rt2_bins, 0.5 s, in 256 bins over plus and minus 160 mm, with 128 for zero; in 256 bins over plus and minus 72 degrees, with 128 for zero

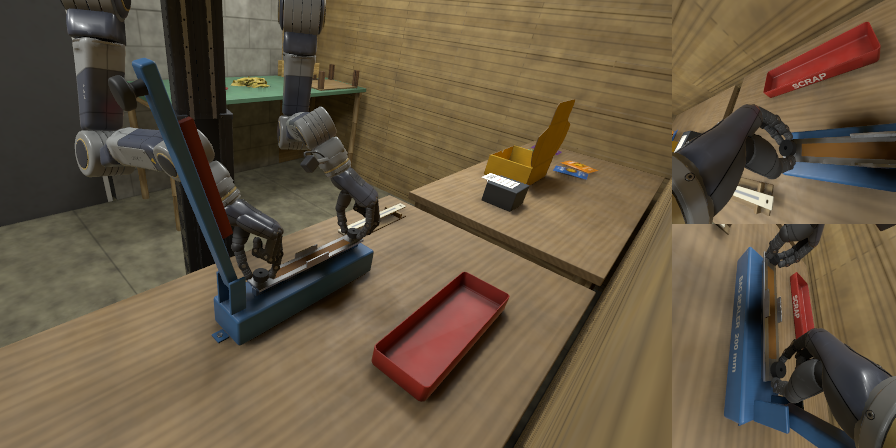R 489 -41 906, 30 -9 -95, 30 96 0, 15, tips 16 27 124, 18 68 126, 6 45 63, -10 42 56, -22 42 51. L 426 201 905, 0 0 -100, -73 -68 0, 23, tips 13 -26 124, 24 -63 125, 5 -64 125, -10 -42 56, -22 -41 51. Base. Camera 999 -230 1325, -72 48 -50, 50 86 10

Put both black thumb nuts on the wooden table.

0 128 129 127 128 128 41 202 127 126 128 126 132 127 128 127 133 128 127 131 128 127 130 128 128 128 127 128 40 164 128 132 128 128 122 128 128 123 128 128 130 133 128 129 132 128 128 128
